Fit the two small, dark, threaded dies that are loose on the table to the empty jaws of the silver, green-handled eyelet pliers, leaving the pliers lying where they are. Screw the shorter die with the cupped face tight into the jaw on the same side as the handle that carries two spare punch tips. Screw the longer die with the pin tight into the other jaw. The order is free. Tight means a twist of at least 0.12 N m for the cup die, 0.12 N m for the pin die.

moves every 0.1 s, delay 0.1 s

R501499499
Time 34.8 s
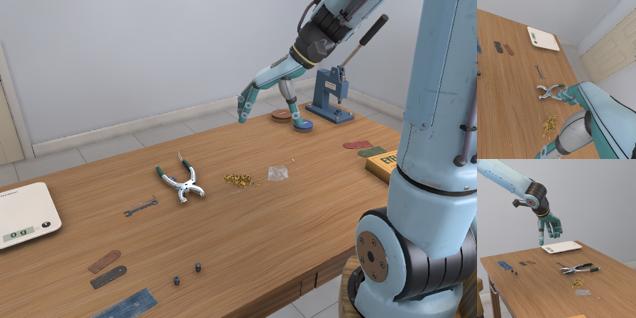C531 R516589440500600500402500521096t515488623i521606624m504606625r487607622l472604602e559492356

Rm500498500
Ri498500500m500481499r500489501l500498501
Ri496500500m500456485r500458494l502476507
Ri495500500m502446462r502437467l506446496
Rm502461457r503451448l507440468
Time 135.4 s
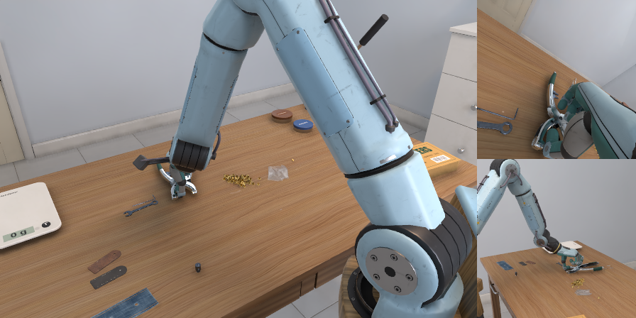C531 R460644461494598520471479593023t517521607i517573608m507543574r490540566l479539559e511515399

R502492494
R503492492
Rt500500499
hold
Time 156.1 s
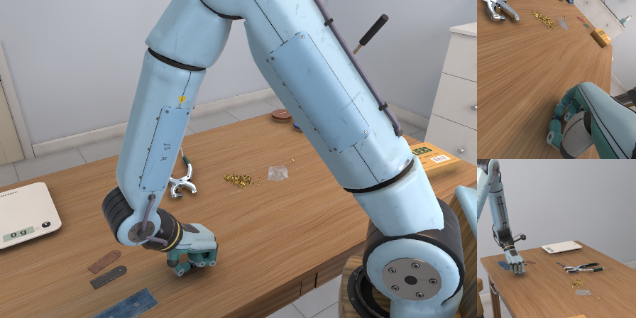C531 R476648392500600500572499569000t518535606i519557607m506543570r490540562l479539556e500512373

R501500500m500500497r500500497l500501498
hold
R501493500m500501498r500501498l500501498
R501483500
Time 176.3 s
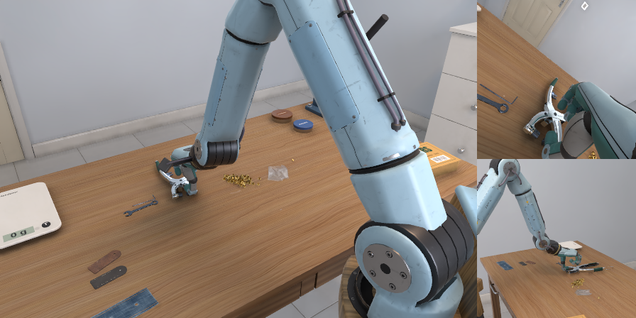C531 R463642460487597522450474583026t517517608i517573608m506544574r490541566l478539560e518513401

R497505506
R498508503
R500509501
R500508499
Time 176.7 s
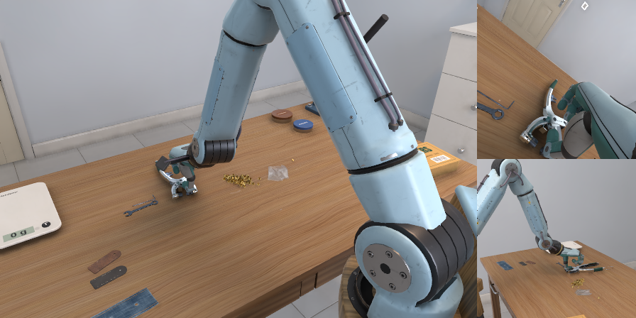C531 R462643463487597522450474583022t516521607i517573608m506544574r490541566l478539560e516514402

R502507497t501501500
R503506495500500500500
R505506493
R505506492
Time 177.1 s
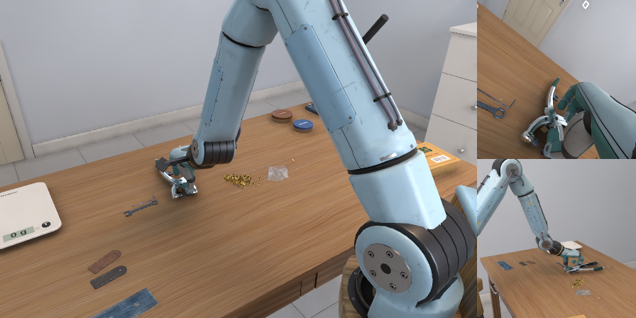C531 R462643463487597521450475583021t516522606i517573608m506544574r490541566l478539560e516515403

R505505492t501497501
R505505492
R505505492t501495502
R505504492
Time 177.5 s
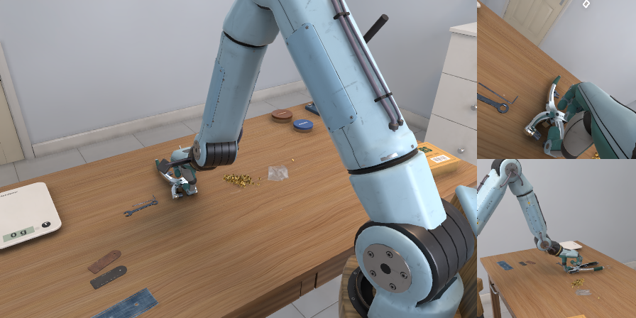C531 R463644461487597521450475583019t516524605i517573608m506544574r490541566l478539560e517514402

R504502494t501494502
R502498496t502493502
R501494498
R499491500t501494502
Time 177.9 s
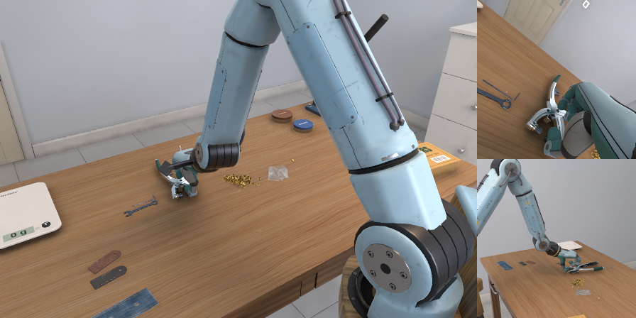C531 R464644459487597521450475583020t516523606i517573608m506544574r490541566l478539560e517514402

R497491504
R496492508t500499501
R496494507t499503499
Rt499504499
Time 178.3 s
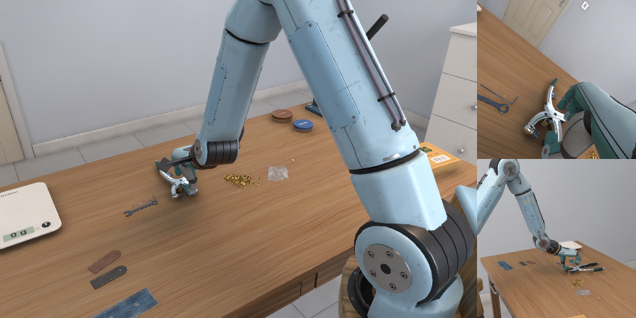C531 R463641460487597522450474583026t518517608i517573608m506544574r490541566l478539560e517513400

hold
hold
hold
R499501503500499500500
R498504506
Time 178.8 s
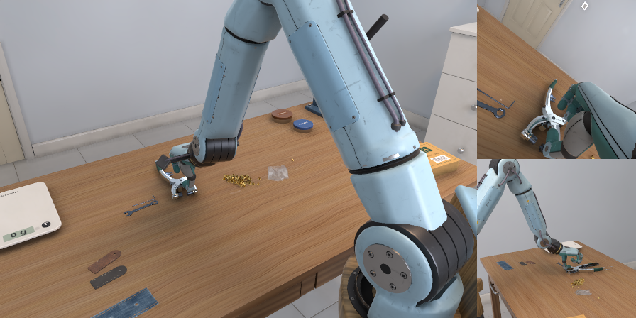C531 R463641461487597522450474583022t517521607i517573608m506544574r490541566l478539560e517513400

R498507506
R499509503
R500508500
R501508499
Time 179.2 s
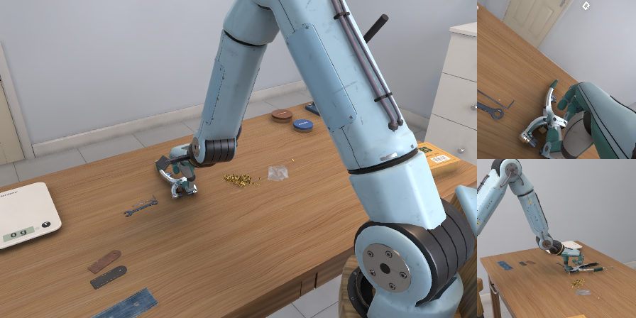C531 R462643463487597522449475582022t517521607i517573608m506544574r490541566l478539560e517515403

R502507497
R503506495
R504506493e502504506
R505506492e502503506
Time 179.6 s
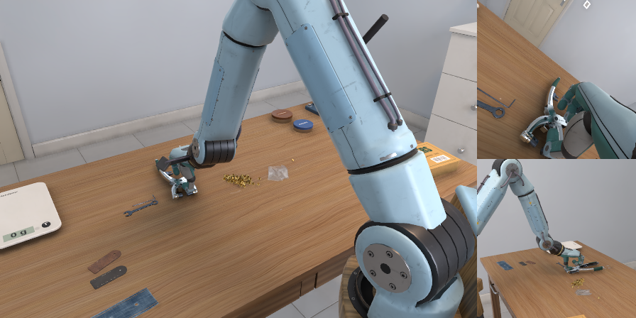C531 R462643463487597521449476583021t516522606i517573608m506544574r490541566l478539560e516515403

R506506492e501503506
R506506492502500501500t501496501e499503504
R506505492e499503503
R505505493t501495502e499503502
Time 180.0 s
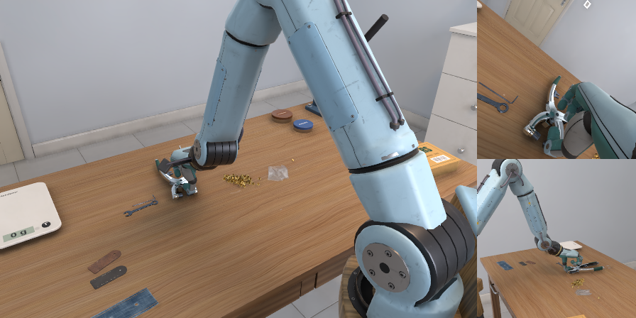C531 R463644461487597521449475583019t516524605i517573608m506544574r490541566l478539560e518514403

R504502494t501494502e499501501
R502499496t501493502e500499499
R501495498e502497498
R500492500t500494502e503496496
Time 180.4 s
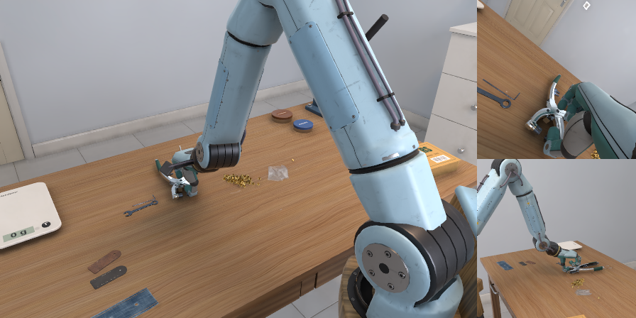C531 R464644459487597522449475582020t517523606i517573608m506544574r490541566l478539560e518514403

R498491504e502497497
R495492508
R494496510t500502500
R495501510t500504499
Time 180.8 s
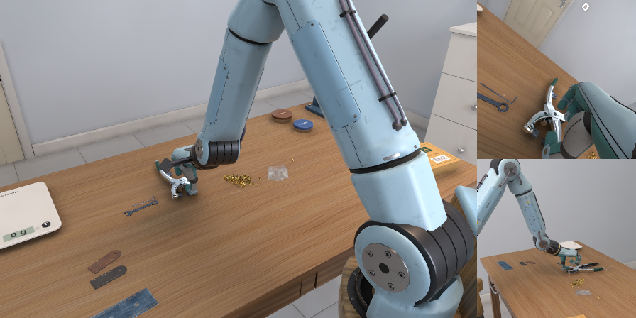C531 R464642460487597522449474582026t517517608i517573608m506544574r490541566l478539560e519513402

R497505507
R499508503
R500508500
R500508499
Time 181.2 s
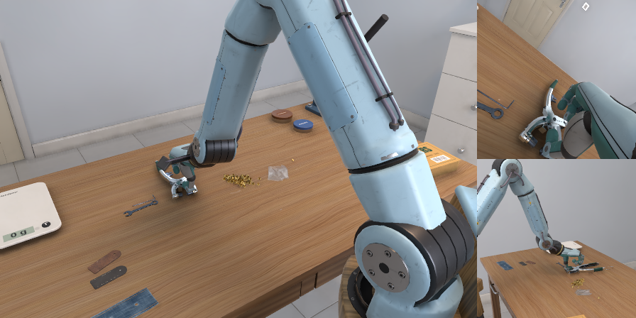C531 R462643463487597522449474582022t517521607i517573608m506544574r490541566l478539560e517515403

R502507497
R503507495t500501500
R505506494
R505506493
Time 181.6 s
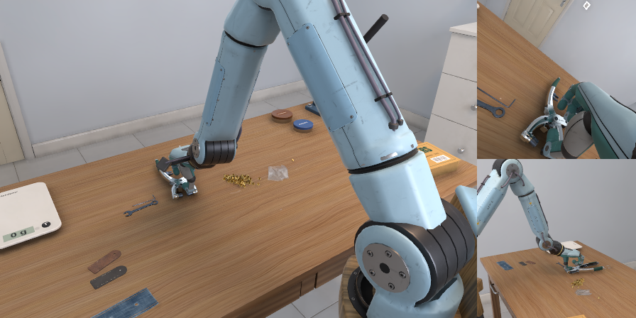C531 R462643463487597521449475582021t516522606i517573608m506544574r490541566l478539560e517515404

R506506492t500497501
R506506491
R505505492t500495501
R505505493t500494502
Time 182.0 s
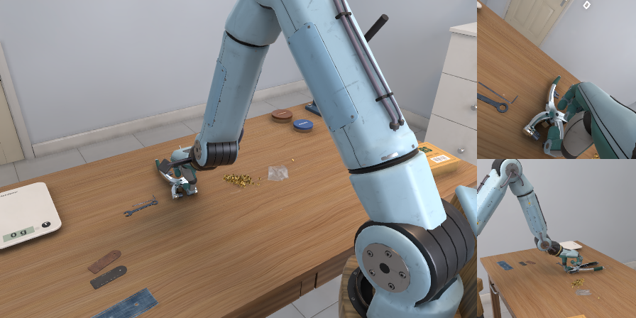C531 R463644461487597521449475583018t516525605i517573608m506544574r490541566l478539560e517514403

R504502495
R503499496t501493503
R501495498
R500492500
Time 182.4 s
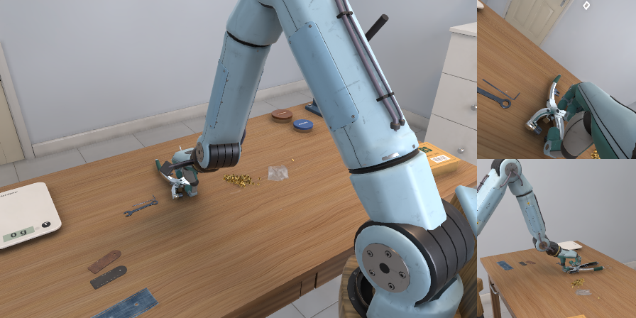C531 R464644459487597522449475583020t516523606i517573608m506544574r490541566l478539560e518514402

R497491504t500495502
R495491508t500497501
R496494507t500502499
Rt500504499
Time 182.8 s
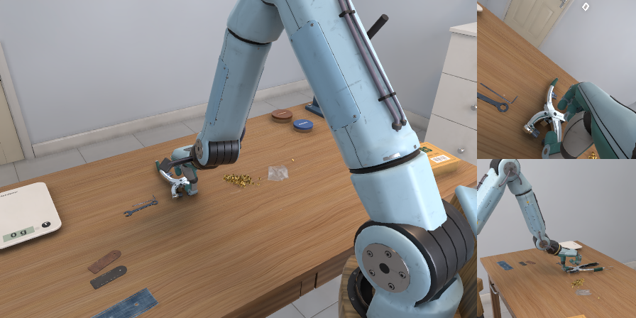C531 R464642460487597522449474582026t517517608i517573608m506544574r490541566l478539560e518513401

R500498501t499504499
hold
Rt500501499
hold
